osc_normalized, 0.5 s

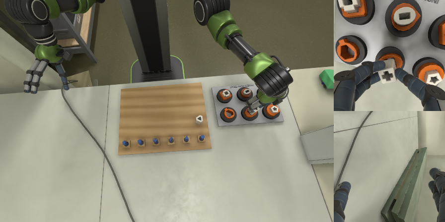R 460 -316 255, 82 -21 -53, 51 -13 85, 126, tips 0 -75 146, 12 74 147, -12 74 147. L 535 450 86, 3 -6 -100, -17 98 -7, 17, tips 0 17 145, 12 -15 146, -12 -19 147. Base. Camera 771 99 742, -36 -3 -93, 7 100 -6

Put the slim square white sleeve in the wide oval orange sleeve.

[0.000, 0.000, 0.000, 0.000, 0.000, 0.000, -1.00, 0.000, 0.000, 0.000, 0.000, 0.000, 0.000, 0.000, 0.000, 0.000, -0.001, -0.004, -0.073, -0.012, -0.002, 0.006, 0.97, 0.000, 0.000, 0.000, 0.000, 0.000, 0.000, 0.000, 0.000, 0.000, 0.000, 0.000, 0.000]
